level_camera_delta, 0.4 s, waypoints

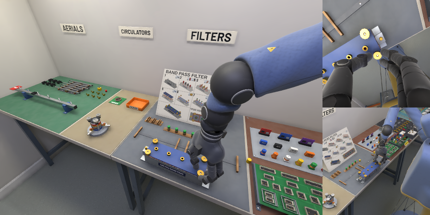R 142 482 299, -1 100 0, 54 1 -84, 20, tips 0 -22 177, 15 20 178, -15 21 178. Camera 576, 0 57 82, 100 0 0

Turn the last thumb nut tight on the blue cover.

R499500498500411500499t500500500i500500500m500500500
